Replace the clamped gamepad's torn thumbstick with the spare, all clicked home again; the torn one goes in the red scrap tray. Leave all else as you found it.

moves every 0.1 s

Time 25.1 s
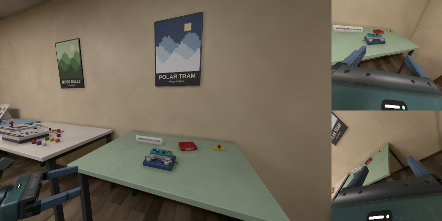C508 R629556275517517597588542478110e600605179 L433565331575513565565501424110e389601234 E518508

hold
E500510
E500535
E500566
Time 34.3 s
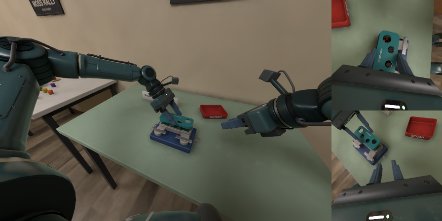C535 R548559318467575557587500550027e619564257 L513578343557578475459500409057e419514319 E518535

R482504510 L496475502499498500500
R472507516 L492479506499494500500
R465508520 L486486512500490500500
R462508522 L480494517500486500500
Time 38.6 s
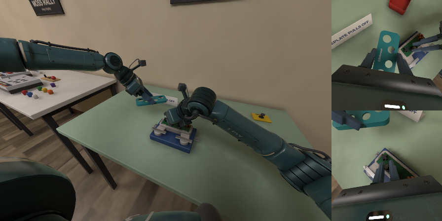C535 R504577345468576556587500550015e585568284 L484568367560578517527499404056e400508304 E518535

R501483500
R502477501
R503479502500501500500
R512483508500503500500
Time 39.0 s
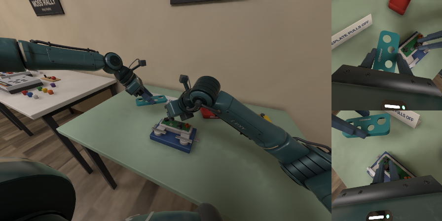C535 R505569345468575557587500549014e584564286 L484568367560578517527499404056e400508304 E518535

R525490515500506500500
R537497522500509500500
R543501526500511500500
R545503527500511500500
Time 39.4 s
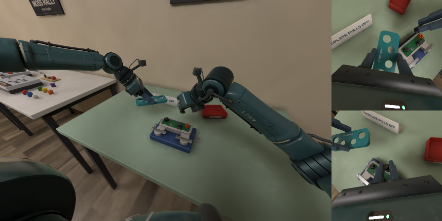C535 R517566353474575560592500540014e590562284 L484568367560578517527499404056e400508304 E518535

R546504527501511500500
R546503527501512499500
R546503526500512499500
R546503526500511500500
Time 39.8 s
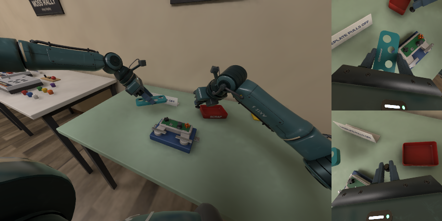C535 R537567365485575564597500523014e595561282 L484568367560578517527499404056e400508304 E518535

R545504526500511500500
R544506526500510499500
R542511524501509499500
R536516520501507500500
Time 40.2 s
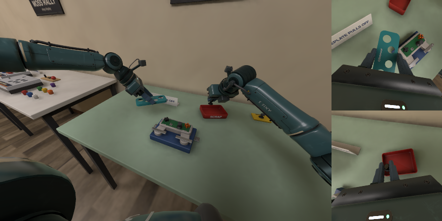C535 R557570377495575565600500508014e597559281 L484568367560578517527499404056e400508304 E518535

R528519516
R520517512500501500500
R512512506500501500500
R505507503
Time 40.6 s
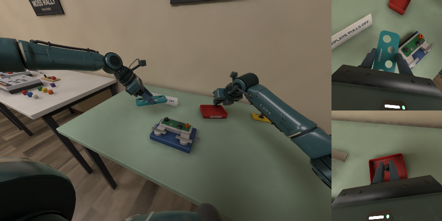C535 R568578383498575566600500503014e597561280 L484568367560578517527499404056e400508304 E518535

hold
hold
hold
hold
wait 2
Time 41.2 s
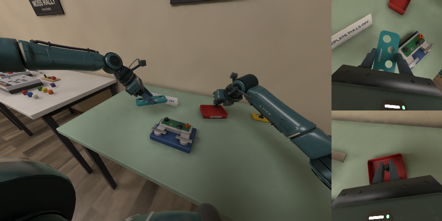C535 R569578384498575566600500503014e597561280 L484568367560578517527499404056e400508304 E518535

R497507499
R494516498
R494521498
R495521498
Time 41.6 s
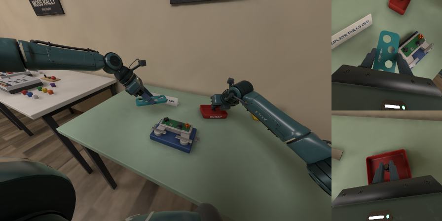C535 R566585383498575566600500503014e597564279 L484568367560578517527499404056e400508304 E518535

R497517498
R499512499
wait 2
R500501500
hold
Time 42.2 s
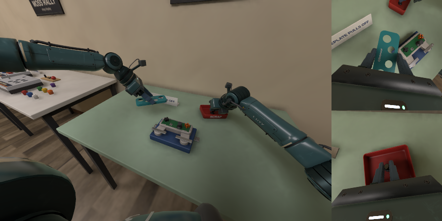C535 R566589383498575566600500503014e597567278 L484568367560578517527499404056e400508304 E518535

R500501500500500500515
hold
hold
hold
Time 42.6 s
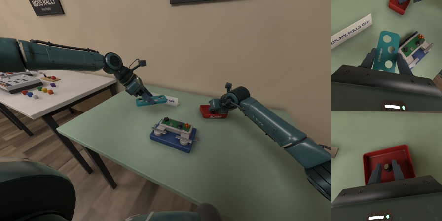C535 R566590383498575566600500503029e597567278 L484568367560578517527499404056e400508304 E518535

R500498500
R500492500
R500484500
R501473500
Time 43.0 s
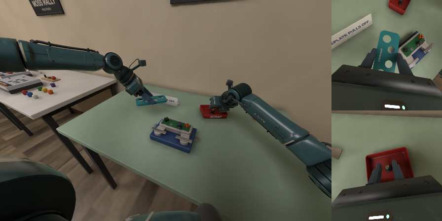C535 R566585383498575566600500503029e597565279 L484568367560578517527499404056e400508304 E518535

R503465500
R511465498500502500500
R523473496500505500500
R536485493500507500500
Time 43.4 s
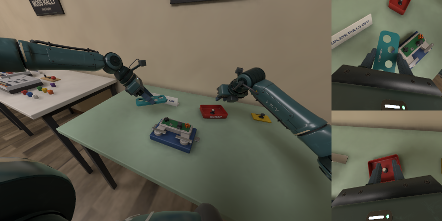C535 R573571381501575566600500498029e599559279 L484568367560578517527499404056e400508304 E518535

R545494490500509500500
R549499489500510500500e517503486
R550500489500510500500
R550501489500510499500
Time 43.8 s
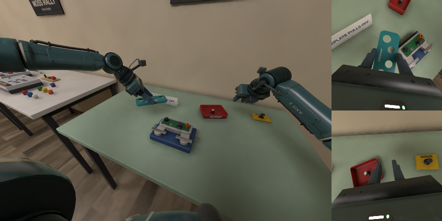C535 R595571377511575565599500483029e607559273 L484568367560578517527499404056e400508304 E518535

R550500488500510499500
R550500488500510500500
R549502489500510500500
R545507490500508500500
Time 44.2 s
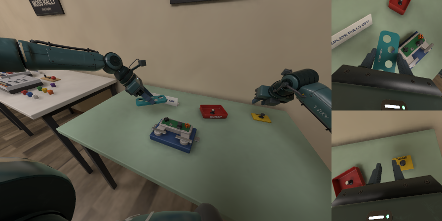C535 R617571372521575563595500468029e613558267 L484568367560578517527499404056e400508304 E518535

R540512490500506500500
R532516492500504499500
R524517494500502499500
R515515496
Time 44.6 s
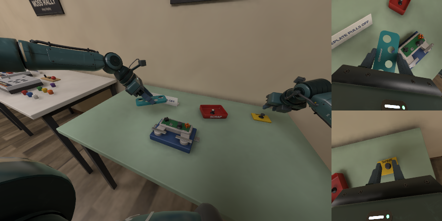C535 R630579369524575562593500464029e616560262 L484568367560578517527499404056e400508304 E518535

R509509498
R503504500
hold
hold
hold
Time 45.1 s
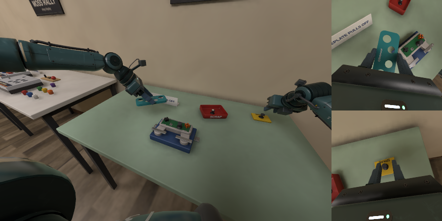C535 R631580369524575562593500464029e617561261 L484568367560578517527499404056e400508304 E518535

hold
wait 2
R499505503
R497511507
R496515508
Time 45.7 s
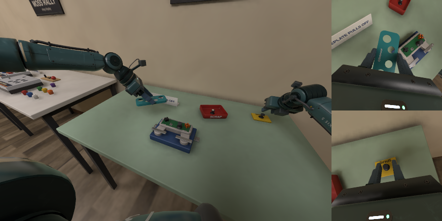C535 R630583371524575562593500464029e616562263 L484568367560578517527499404056e400508304 E518535

R496516507
R498514505
R499509502
R500504500
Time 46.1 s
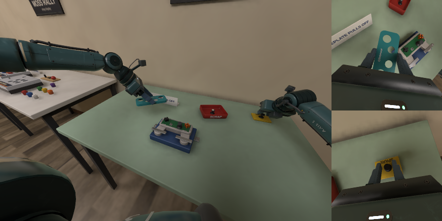C535 R629588373524575562593500464029e614564264 L484568367560578517527499404056e400508304 E518535

hold
hold
R500500500
R500500500500500500470
hold
